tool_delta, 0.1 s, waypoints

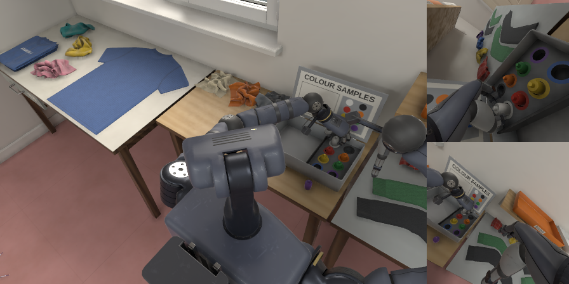R 372 654 482, 0 100 0, 64 0 77, 96, tips 15 -12 123, 21 106 124, 4 106 125, -13 107 122, -28 104 102. L 386 936 794, 17 95 25, -83 0 55, 19, tips 15 -28 124, 24 -63 125, 6 -62 125, -11 -42 56, -22 -42 51. Base. Camera 1006, -8 75 66, 99 11 0

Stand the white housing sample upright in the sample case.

R501500500 L501500504500500500486t501491498i499506498m500505498r500500500l500500500 B500500500
